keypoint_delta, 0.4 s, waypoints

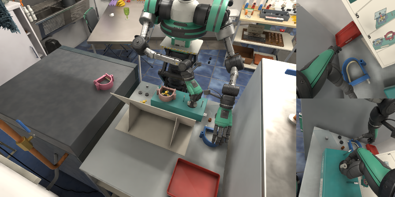R 261 744 682, -1 100 0, 57 1 -82, 5, tips 16 32 124, 16 60 125, 7 44 67, -10 41 60, -21 40 54. L 330 750 467, 0 100 -1, 32 1 95, 96, tips 15 36 106, 21 -130 107, 4 -130 109, -13 -131 104, -31 -125 83. Base. Camera 834, -2 73 68, 100 2 0

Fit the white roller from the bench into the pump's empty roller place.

R500507500503500495497500504t499506498i500496498m500500500r500500500l500500499 L500500500t500501501i500500500m500499500r500500500l500500500 B500500500
